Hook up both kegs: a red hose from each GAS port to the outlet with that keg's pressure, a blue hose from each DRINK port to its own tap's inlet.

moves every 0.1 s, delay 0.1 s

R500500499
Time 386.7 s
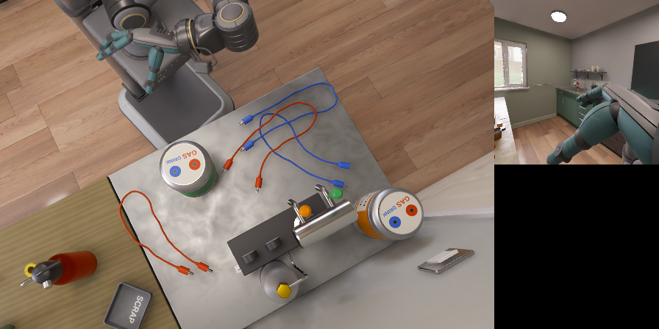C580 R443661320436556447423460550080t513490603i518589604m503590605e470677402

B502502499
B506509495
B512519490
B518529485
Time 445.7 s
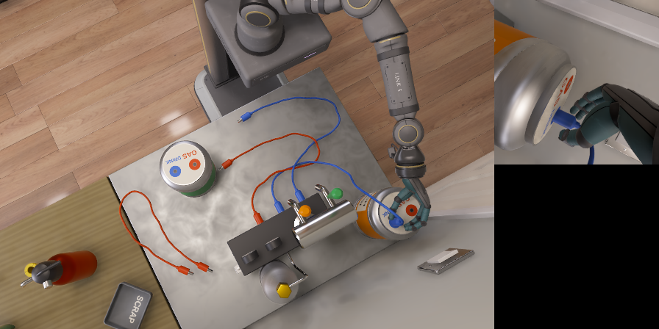C580 R589730254453544424584496446029t513519605i518560605m503560605e563690375

R513497524
R518495540500499500500
R516494548498497502500
R501493548495492505500
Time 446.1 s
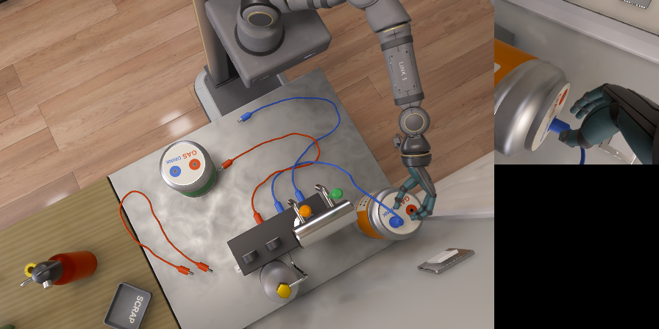C580 R593729262453544423584496446030t512518605i518561605m503561605e564689380

R484493543493487509500
R468494536492484511500
R461496530493482513500
R459499526494481514500e487486529
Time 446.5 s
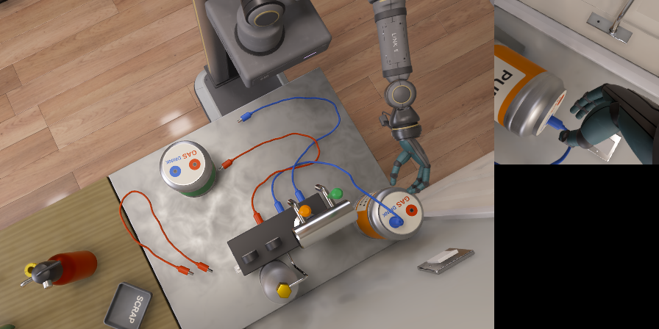C580 R590726275460535416590500457030t512518605i518561605m503561605e564687397

R459500523495481514500e485483519
R461502518497481514500
R464503514498481514500
R468506509500481515500
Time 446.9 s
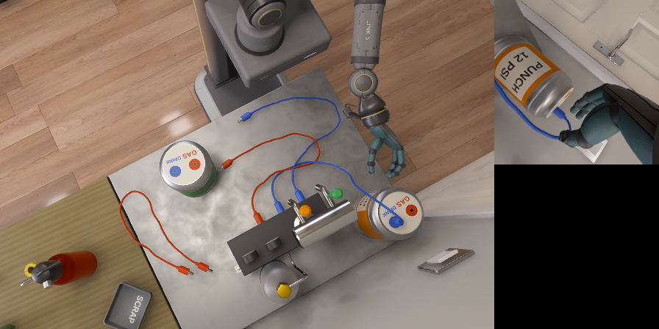C580 R576726284477524405597515481030t512518605i518561605m503561605e560682406

R470508506501481515500
R471509504502482516500
R472509503503482516500
R473509504504482516500
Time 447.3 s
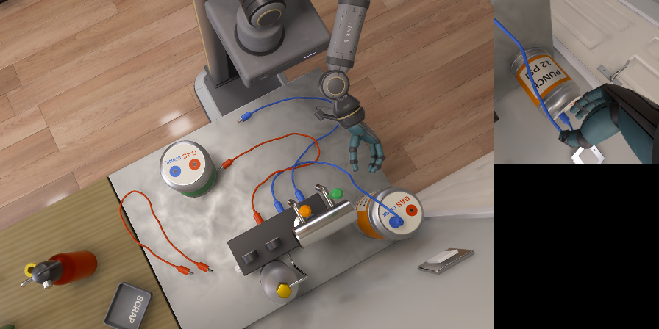C580 R567728286494522403595532502030t512518605i518561605m503561605e555675402

R473509504505483516500
R472509505506484517500
R472509506507484517500
R472509508508484517500
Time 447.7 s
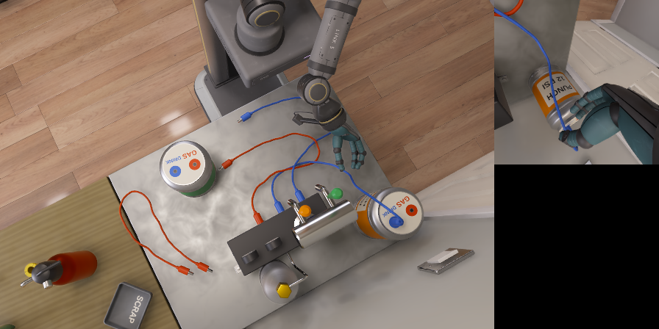C580 R560731288508526404586547520030t512518605i518561605m503561605e551671396

R471509509508485518500
R471510510508486518500e502502487
R470510510508486519500
R469510510509486518500
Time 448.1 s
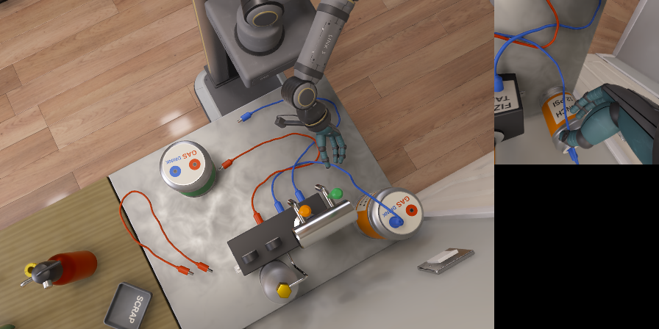C580 R551734291518537409570560538030t512518605i518561605m503561605e550670392

R469510510509487519500
R468511510509487519500
R468512509509488519500
R467513508510488519500
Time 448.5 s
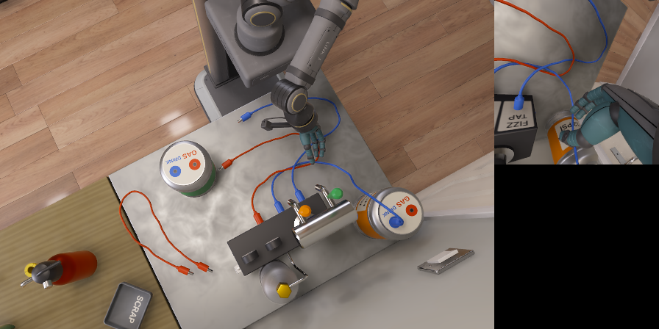C580 R539739296523552418546569556030t512518605i518561605m503561605e551671387

R466514506510488519500
R466514505510488519500
R466515504510489519500
R466515503510489519500
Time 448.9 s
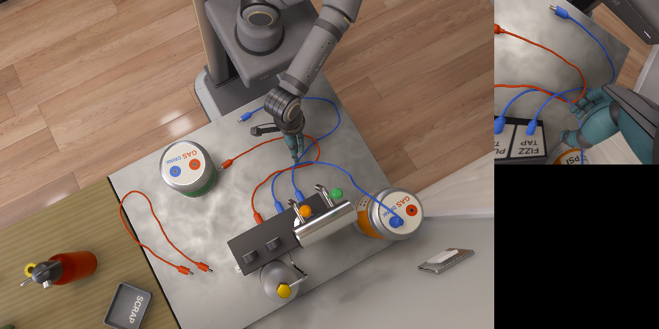C580 R528744299521566427522569569030t512518605i518561605m503561605e552673381

R465515502510489520500
R465515502511489519500
R465516501511489519500
R466516501511489519500
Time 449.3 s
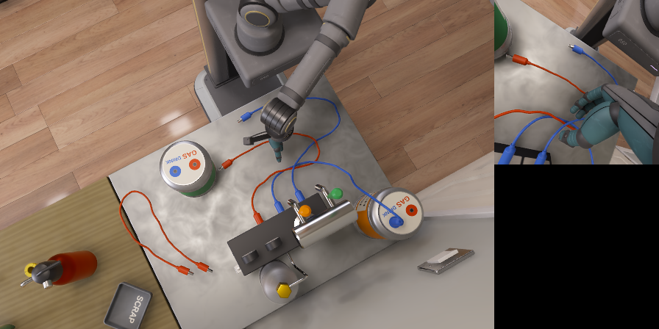C580 R516749300513578438497562578030t512518605i518561605m503561605e554677374

R466516500511489519500
R467517500512489519500
R467517499512489518500e506526478
R467518498512489518500
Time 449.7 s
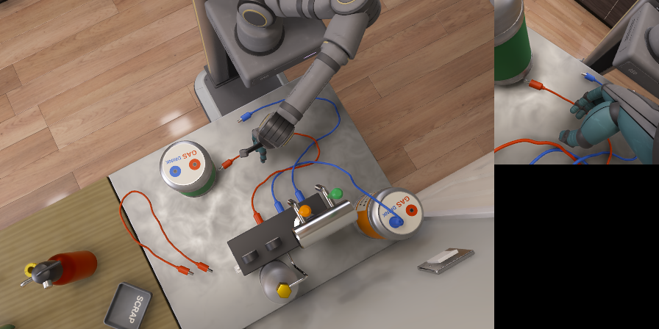C580 R505755301503587451475548584030t512518605i518561605m503561605e555684366

R467518498512489518500
R467518498513489518500
R468519498513489517500
R469521498513489517500
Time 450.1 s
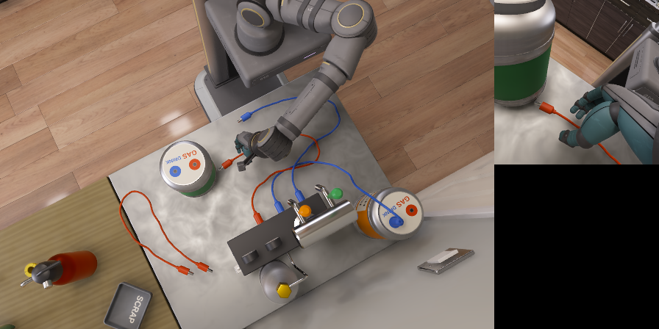C580 R494762301490593464456529585030t512518605i518561605m503561605e557693359

R472523497512489516500
R479527499509492512500
R488530499505495507500
R495523500
